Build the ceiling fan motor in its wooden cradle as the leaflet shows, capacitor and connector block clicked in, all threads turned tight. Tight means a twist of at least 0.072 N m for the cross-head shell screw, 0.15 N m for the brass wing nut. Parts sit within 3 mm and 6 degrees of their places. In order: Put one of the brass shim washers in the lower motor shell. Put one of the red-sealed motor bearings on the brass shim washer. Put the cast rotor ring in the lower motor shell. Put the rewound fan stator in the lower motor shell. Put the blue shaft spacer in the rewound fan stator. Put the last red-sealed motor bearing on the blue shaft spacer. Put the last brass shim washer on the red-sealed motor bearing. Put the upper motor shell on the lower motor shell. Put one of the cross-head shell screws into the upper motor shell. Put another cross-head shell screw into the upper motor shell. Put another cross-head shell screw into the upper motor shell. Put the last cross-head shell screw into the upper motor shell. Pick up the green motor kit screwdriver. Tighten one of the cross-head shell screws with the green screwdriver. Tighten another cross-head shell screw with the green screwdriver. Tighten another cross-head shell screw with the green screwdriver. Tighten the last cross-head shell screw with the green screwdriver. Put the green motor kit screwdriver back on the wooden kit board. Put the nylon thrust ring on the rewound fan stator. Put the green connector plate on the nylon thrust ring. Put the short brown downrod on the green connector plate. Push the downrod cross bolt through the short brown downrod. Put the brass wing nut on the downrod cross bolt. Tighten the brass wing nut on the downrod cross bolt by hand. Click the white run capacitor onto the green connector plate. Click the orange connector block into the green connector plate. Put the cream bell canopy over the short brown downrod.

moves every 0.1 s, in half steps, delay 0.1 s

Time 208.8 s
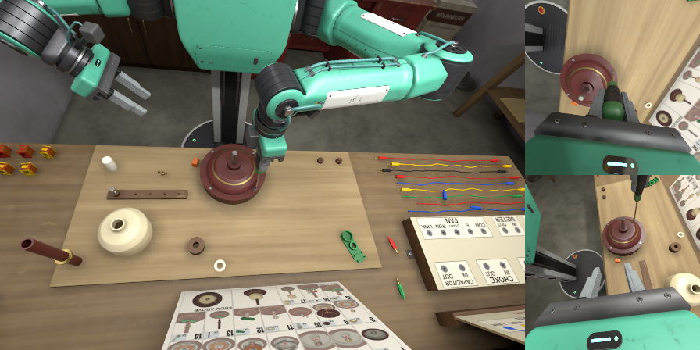C559 R447611355567574506509500400044e336592404 L517625331500600500501500400029e604570364

L503504505499616498500
L505504504499618498500e500516497
L501504502500618497500
L505504504499616498500
L504504502499614498500e504514499
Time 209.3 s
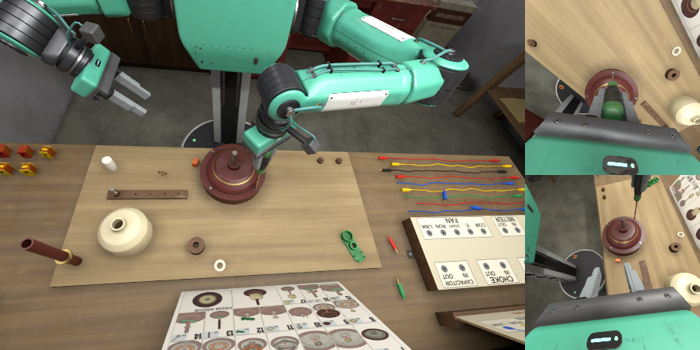C559 R447611355567574506509500400044e336593404 L517625331500600500413500451029e605574364

L505504504499616498500
L504504502499616498500
L504504502499618498500e498516497
L507504500500610500500
L506496501500564500500
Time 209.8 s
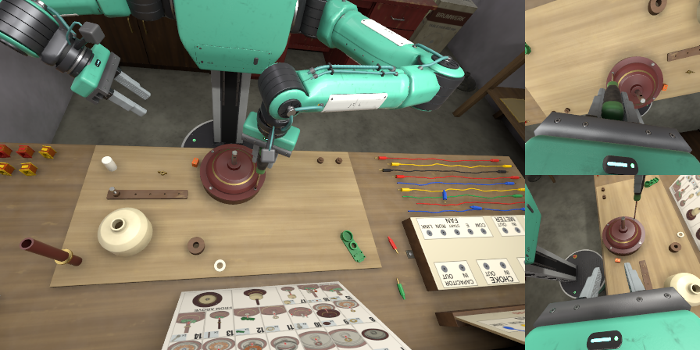C559 R447611355567574506509500400044e336593404 L518625331500600500414500550029e605577364

L504490502500508500500
L498488504499448498500e494482499
L498492504500404500500e494484499
L497496502500386500500e497488500
L500498500501384502500
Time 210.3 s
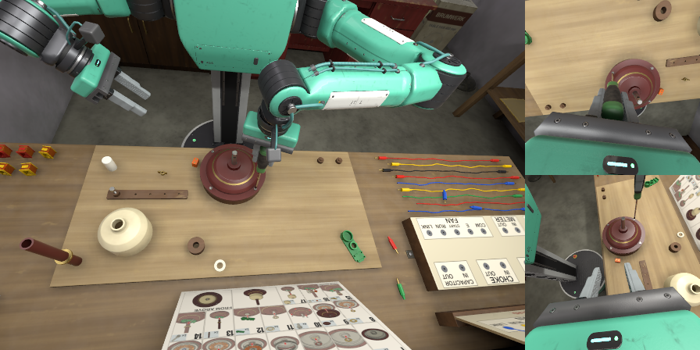C559 R447611355567574506509500400044e336593404 L518624331500600500400500502029e605574364

L502498503500382503500e500486503
L499500506498382501500
L498498501500382500500e494486499
L499498498501382502500
L500498497501382502500e500484503
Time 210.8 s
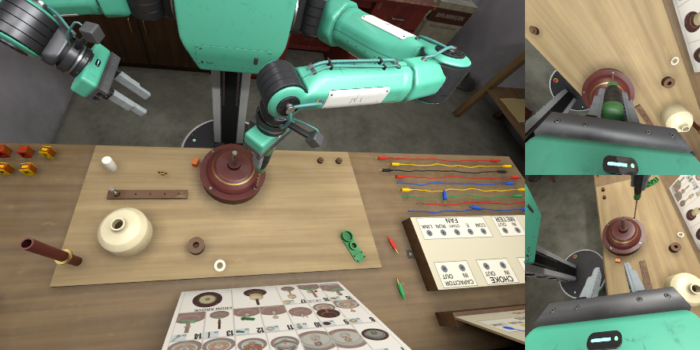C559 R447611355567574506509500400044e336592404 L517624331500600500453500411029e604571364

L504498502500382503500
L502496503498382501500
L500498500500382500500e493482500
L502500499501384502500
L503500498501390502500
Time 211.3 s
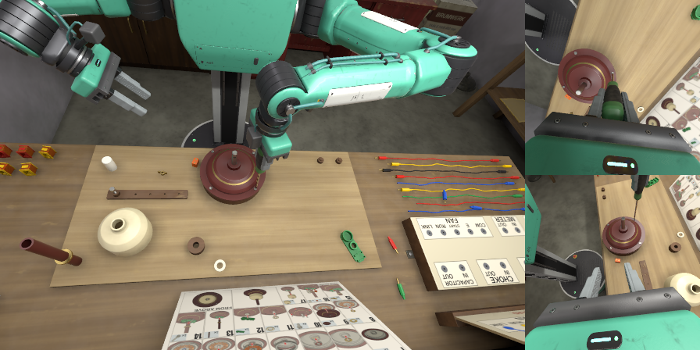C559 R447611355567574506509500400044e336593404 L517624331501600500558499418029e604566365

L504500499501430502500e496490501
hold
L502498503498496501500
hold
L502498503
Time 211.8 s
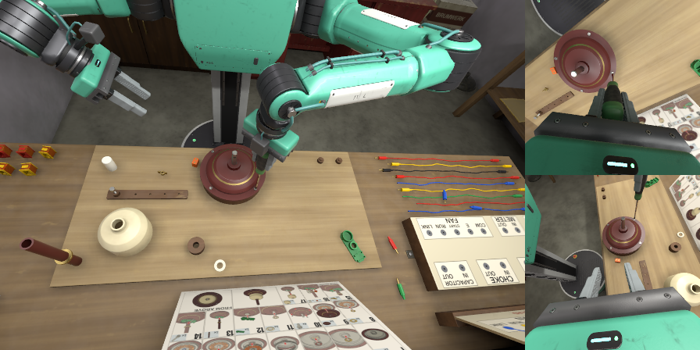C559 R447611355567574506509500400044e336593404 L517624330500600500580500440029e604565365

hold
L501504502500504500500
L501510502500514500500
L499508506499550498500
L501504504499586498500
L502504506499602498500e499518496
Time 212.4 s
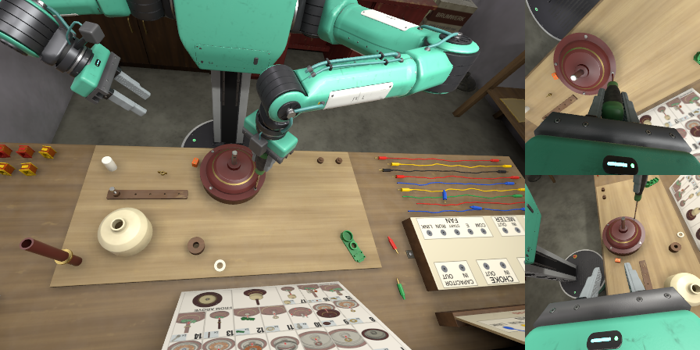C559 R447611355567574506509500400044e336593404 L517625331500600499563499422029e604567365

L503504500502608499500
L503504500502608499500e499516496
L503504505499610498500
L505504507497608500500
L503504505499608498500e503516498
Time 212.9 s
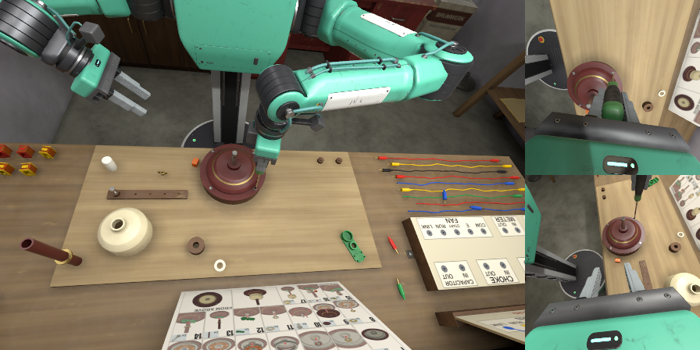C559 R447611355567574506509500400044e336593404 L517625331500600500468500405029e605571364

L502504503500608497500
L505504504499608498500
L507504503500608500500e504518499
L507504503500608500500
L504504502499610498500e498514497
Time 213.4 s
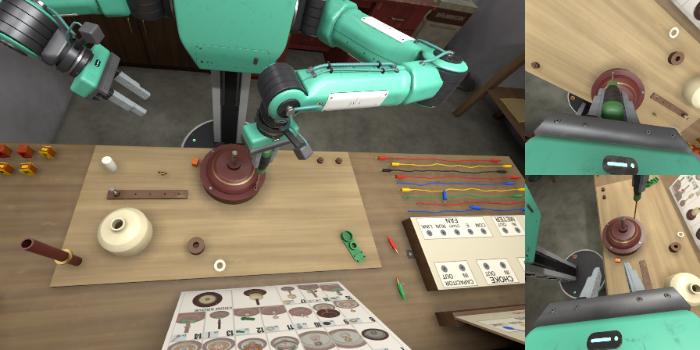C559 R447611355567574506509500400044e336592404 L518625331500600500403500474029e605575364

L504504502499608498500
L502504499500608497500e498510497
L504504502499608498500
L504504502499608498500
L504504499500602500500e502514499
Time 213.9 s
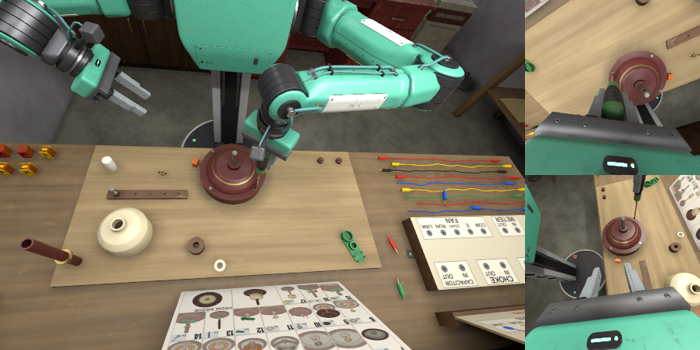C559 R447611355567574506509500400044e336593404 L518625331500600499426501567029e605578363

L501498502500482500500
hold
hold
hold
hold
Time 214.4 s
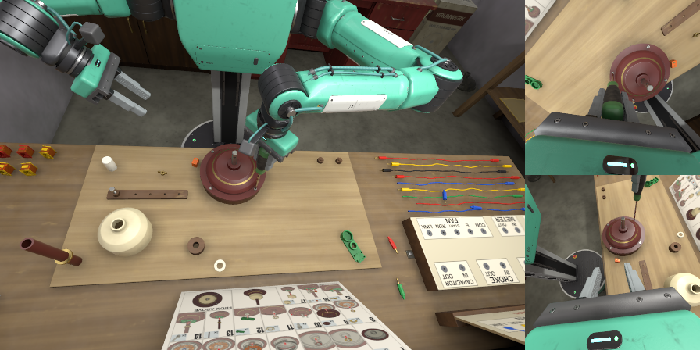C559 R447611355567574506509500400044e336593404 L518625331501600500428501569029e605577363

L502498503498504501500
L506498501500510503500
L506492501
L501486502500494500500
L497484500500452500500
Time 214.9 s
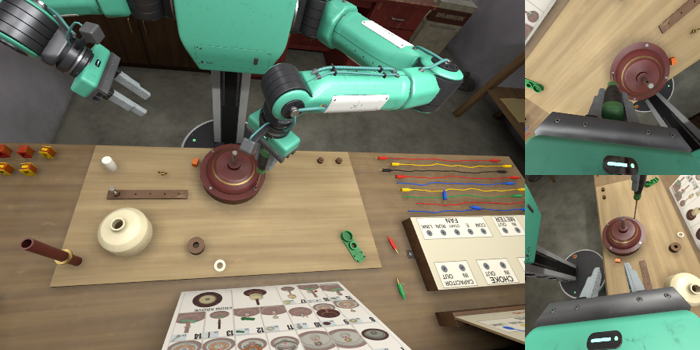C559 R447611355567574506509500400044e336593404 L518624331500600500429500571029e606577364

L495486493501408502500e490484497
L489486488501386502500e484478494
L481484487500382500500e476476490
L474482487500382500500e472480488
L472482485500380503500e468476489
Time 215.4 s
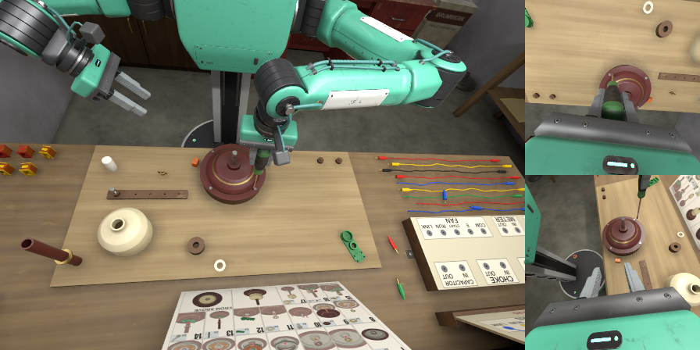C559 R447611355567574506509500400044e336592404 L514620328500600500402500479029e601572362

L470484485500382503500e465476488
L464484484501380502500e462474488
L462486485501382502500e459476487
L460488489501382502500e458478488
L460490492501382502500e459478490
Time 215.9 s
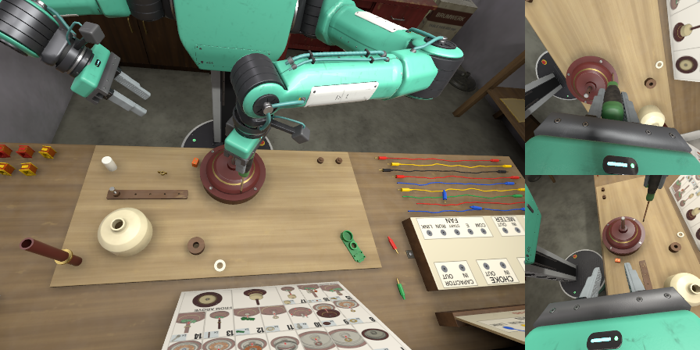C559 R447611355567574506509500400044e336593404 L504617323500600500475500403029e591565359

L459494494501380502500e457476491
L461496500500380503500
L463500504500382503500
L463502507501382502500e459480494
L464506508501382502500e460478496
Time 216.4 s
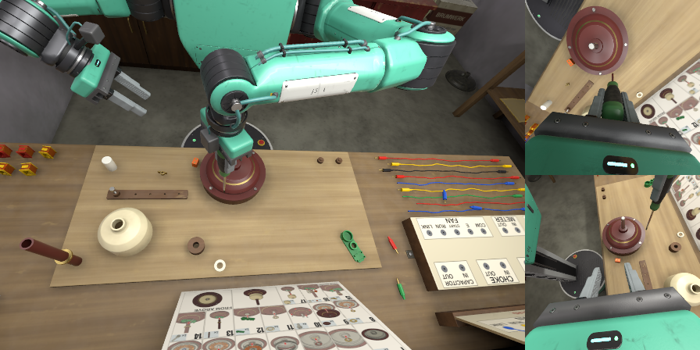C559 R447611355567574506509500400044e336593404 L493617323500600500575500434029e580558357

L468508510501380502500e464478498
L472508512501380502500e470476502
L479508515500382503500e475478503
L483508517500382503500e479478505
L489508512501382502500e483476507
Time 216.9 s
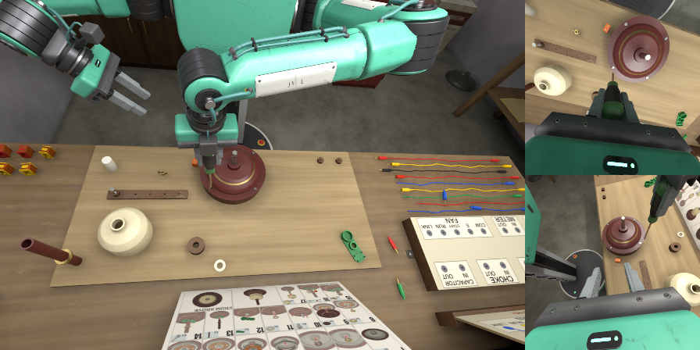C559 R447611355567574506509500400044e336593404 L486620325500600499593501538029e573552358

L494506512501386502500e483476507
L499502506501428502500e491486504
L502498503
L503498505498496501500
L503498505
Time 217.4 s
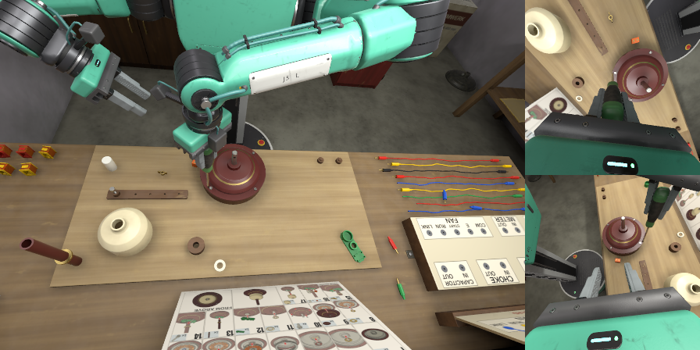C559 R447611355567574506509500400044e336593404 L484621327499600499560501580029e571548359

L501498502500500500500
hold
L501498502
hold
hold
hold
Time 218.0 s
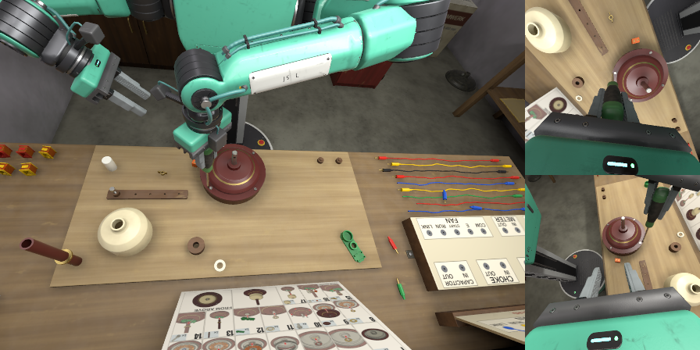C559 R447611355567574506509500400044e336593404 L484621327500600500560501580029e571548359

hold
L506498505
L511500509
L512504511
L507506507
L502508503
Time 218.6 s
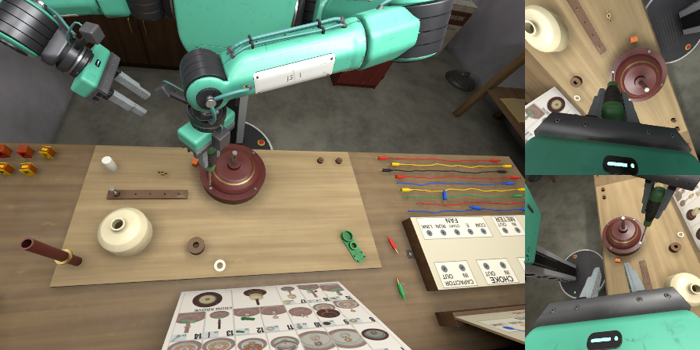C559 R447611355567574506509500400044e336593404 L486622328499600499560501580029e573548360

L500510500502500499500
L500508500502522499500
L500504503499560498500
L501502504497586500500
L501502502500594500500
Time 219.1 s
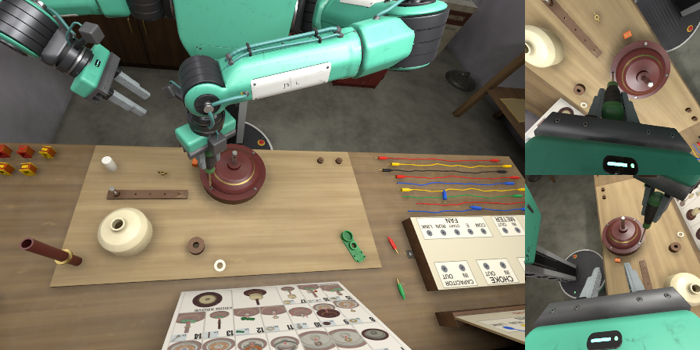C559 R447611355567574506509500400044e336593404 L486624328500600500585500552029e573553358

L503504500500594500500
L500504503499594498500
L500502503499594498500
L500502503499596498500
L501500502500596500500
